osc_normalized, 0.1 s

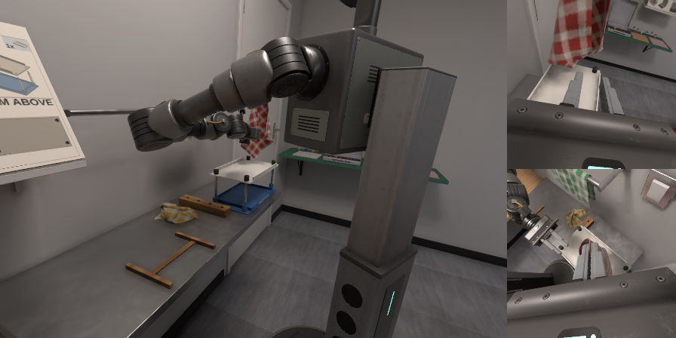R 609 -97 508, 9 71 -70, 99 -13 0, 2. L 491 12 318, 51 -81 -29, -85 -53 0, 28. Base. Camera -382 667 487, 76 -58 -28, -59 -81 7

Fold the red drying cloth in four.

[0.006, 0.000, 0.000, 0.001, 0.006, 0.077, 0.95, 0.012, -0.020, 0.003, -0.013, -0.004, -0.023, 0.49, 0.000, 0.000, 0.000]
